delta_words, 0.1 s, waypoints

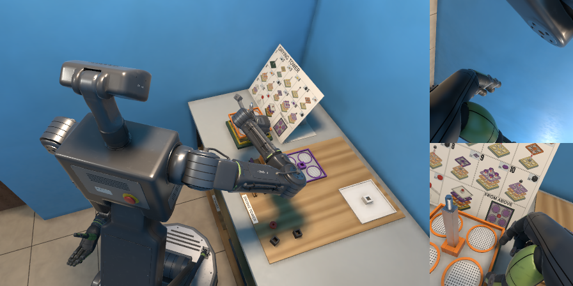R 174 938 863, -9 93 35, 96 -2 29, 30, tips 15 16 124, 15 78 126, 6 44 73, -10 41 64, -22 39 57. L -579 1153 402, -33 -75 -57, 8 -62 78, 96, tips 15 12 123, 21 -106 124, 4 -106 125, -13 -107 122, -28 -104 102. Base. Camera 1854, -1 77 64, 100 1 0

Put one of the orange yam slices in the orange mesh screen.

R right 5 down 8 near 27 tipnear 4 tipright 1 open 1t500500500i500501500m500500501r500500501l500500501 L near 1 tipright 1 B500500500
